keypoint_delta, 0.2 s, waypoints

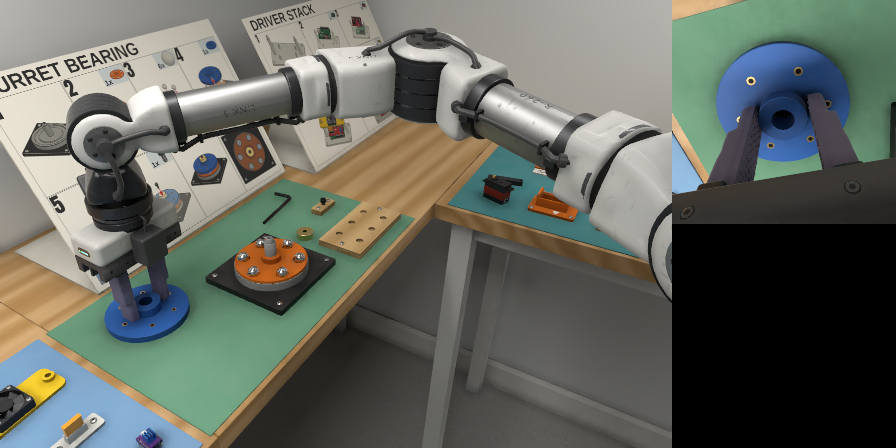R -239 430 505, 0 100 1, 53 0 85, 38. Base. Camera 453, 0 53 85, 100 0 0

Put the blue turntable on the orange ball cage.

R500500500520500532480500468 B500500500
